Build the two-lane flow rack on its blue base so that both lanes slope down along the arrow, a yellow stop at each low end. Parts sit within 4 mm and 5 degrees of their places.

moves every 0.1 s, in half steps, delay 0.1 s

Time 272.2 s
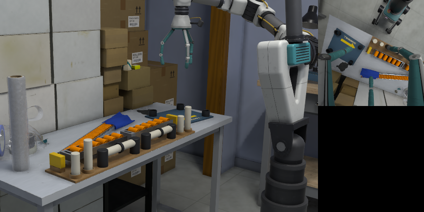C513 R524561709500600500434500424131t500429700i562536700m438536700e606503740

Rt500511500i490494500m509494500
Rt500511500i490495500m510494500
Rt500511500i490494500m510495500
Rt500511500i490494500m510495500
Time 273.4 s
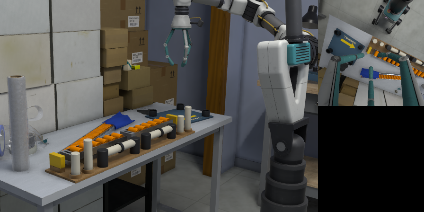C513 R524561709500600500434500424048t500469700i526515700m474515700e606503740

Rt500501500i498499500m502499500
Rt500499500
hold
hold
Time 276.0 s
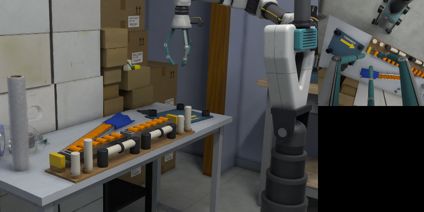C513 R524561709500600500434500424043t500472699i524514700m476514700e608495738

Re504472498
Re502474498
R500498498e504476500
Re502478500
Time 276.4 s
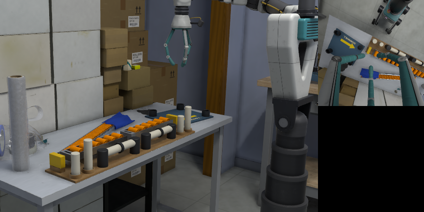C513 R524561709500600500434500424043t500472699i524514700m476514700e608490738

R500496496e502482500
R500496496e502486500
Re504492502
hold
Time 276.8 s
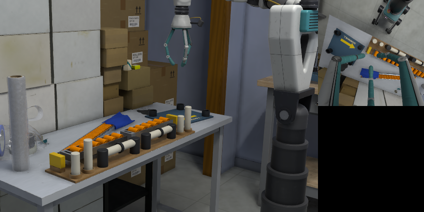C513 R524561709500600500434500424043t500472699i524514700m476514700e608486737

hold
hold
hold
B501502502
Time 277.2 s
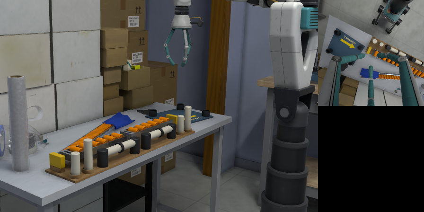C513 R524561709500600500434500424043t500472699i524514700m476514700e608485737

B505509510
B511521522
B517534533
B522544543
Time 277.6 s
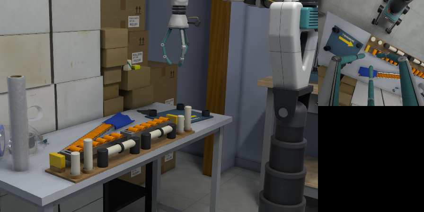C513 R518561706499600499437499422043t500472699i524514700m476514700e599485735

B526551551
B527554555
B527553555
B526549552
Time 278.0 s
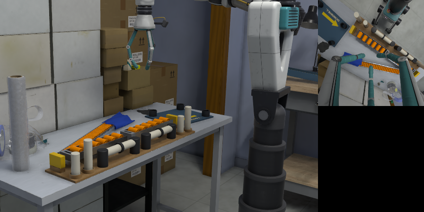C513 R482561678500600500449500414043t500472699i524514700m476514700e558485720

B523543547
B518535538
B513524527
B507512514
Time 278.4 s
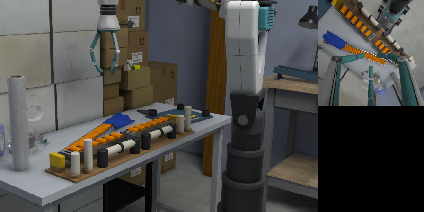C513 R453561649501600500462500408043t500472699i524514700m476514700e524485704

hold
hold
hold
hold
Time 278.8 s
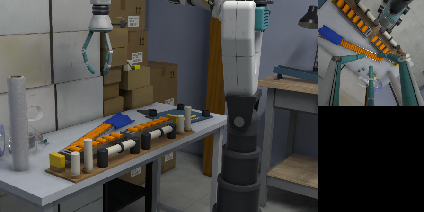C513 R449561645500600500464500407043t500472699i524514700m476514700e520485702

hold
hold
hold
hold
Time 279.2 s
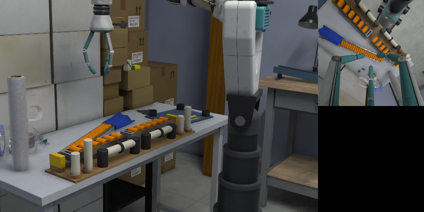C513 R449561645500600500464500407043t500472699i524514700m476514700e519485700

hold
hold
R500508476500488500500
R499520454500474500500
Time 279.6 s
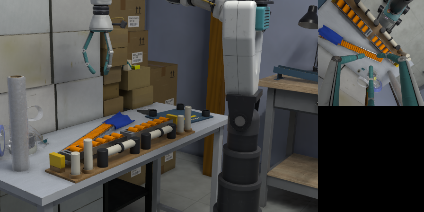C513 R449561645500600500464500407043t500472699i524514700m476514700e519485700

R497532432500462500500
R497538420500456500500
R497540416500454500500
R497540414500452500500
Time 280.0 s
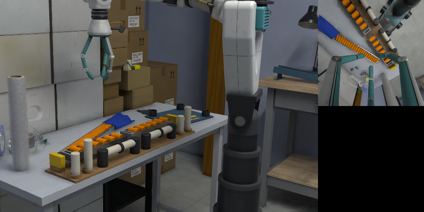C513 R449565636500600500481500402043t500472699i524514700m476514700e514487696

R497540416500452502500
R497540416500452502500
R497540416500452500500
R497542414500452500500
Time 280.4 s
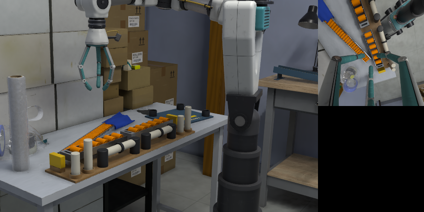C513 R448572623500600500508500400043t500472699i524514700m476514700e507491689

R495542414500452500500
R497542416500452500500
R497540416500452502500
R497540416500452502500
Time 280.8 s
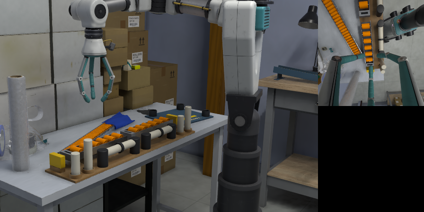C513 R447580607501600500539500408043t500472699i524514700m476514700e498497677

R497542416500452502500
R497542416500452500500
R497546416500452500500
R495546416500452500500
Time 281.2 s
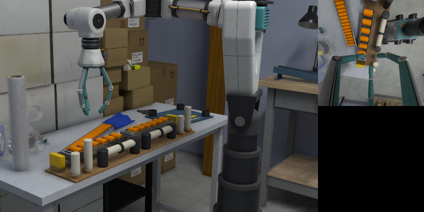C513 R447587595500600500560500420043t500472699i524514700m476514700e494500669

R497550424500458500500
R499550438500466502500
R499544460500478502500
R500534480
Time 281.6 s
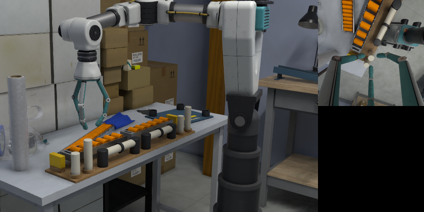C513 R446595583501600500578500437043t500472699i524514700m476514700e490506659

R502520492
R502510496
hold
hold
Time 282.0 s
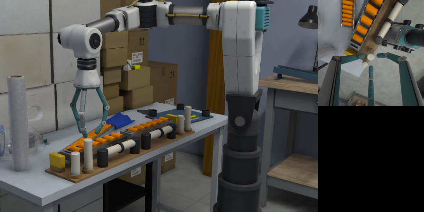C513 R446600581500600500581500441043t500472699i524514700m476514700e489509657

hold
R502510498
R500524498
R500540498500498500500
R500548498
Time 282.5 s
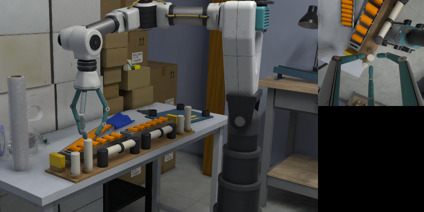C513 R446601581500600500581500441043t500472699i524514700m476514700e489510656

R502546498
R502538496
R502522498
R502510498
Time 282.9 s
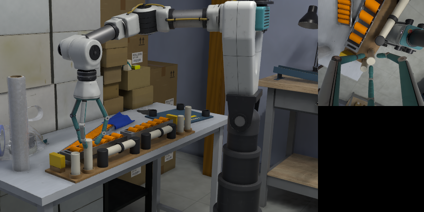C513 R446609581500600500581500442043t500472699i524514700m476514700e489514656

hold
Rt500503500i497498500m503498500
Rt500505500i495497500m505497500
Rt500505500
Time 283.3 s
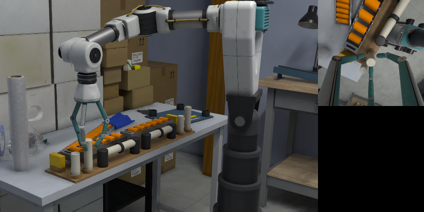C513 R446611581500600500581500442040t500473699i523513700m477513700e489515655

Rt500505500i495497500m505497500
Rt500505500i495497500m505497500
Rt500505500i495497500m505497500
Rt500505500i495497500m505497500
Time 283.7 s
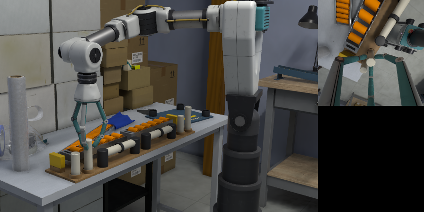C513 R446610581500600500581500442026t500480700i517509700m483510700e489515655

Rt500503499i496498498m504498498
Rt500507497i489494496m510494496
Rt500512495i483490493m517490493
Rt500514495i482489493m518490493
Rt500513496
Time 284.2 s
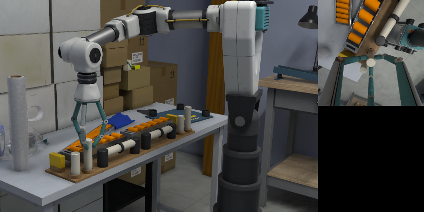C513 R446611581500600500581500442023t500481699i515509700m485509699e489515655

hold
hold
R500476498
R502450500
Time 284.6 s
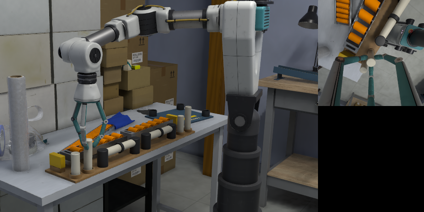C513 R446610581500600500581500442023t500482698i515509700m485509699e489515655

R508414508e506450522
R518394522e511434536
R533394546
R549412575
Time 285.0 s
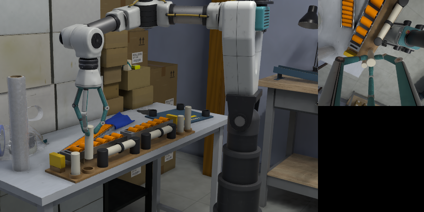C513 R448597583499600500581500442023t500482698i515509700m485509699e490508658

R565442597
R572468609
R576488615500500498500
R578498617
